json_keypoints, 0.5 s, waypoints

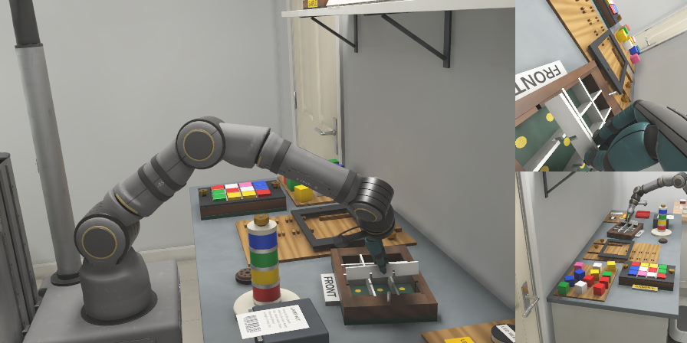R 592 -48 988, 26 -5 -96, 19 98 0, 0, tips 13 33 104, 18 45 106, 4 45 105. Base. Camera 221 -982 1493, 13 95 -28, 99 -16 -7
{"arm": {"points": [560.4, -42.2, 1103.5, 589.7, -58.3, 987.8, 593.6, -38.7, 987.8], "thumb": [13.4, 32.7, 104.3], "index": [18.3, 45.1, 105.5], "middle": [3.7, 45.2, 105.0]}, "base": [0.0, 0.0, 0.000]}

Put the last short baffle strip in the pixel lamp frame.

{"arm": {"points": [559.6, -49.6, 1095.1, 590.4, -59.3, 979.1, 593.5, -39.5, 980.0], "thumb": [14.8, 40.9, 101.4], "index": [17.6, 39.4, 103.4], "middle": [3.8, 41.8, 103.4]}, "base": [0.1, 0.1, 0.000]}
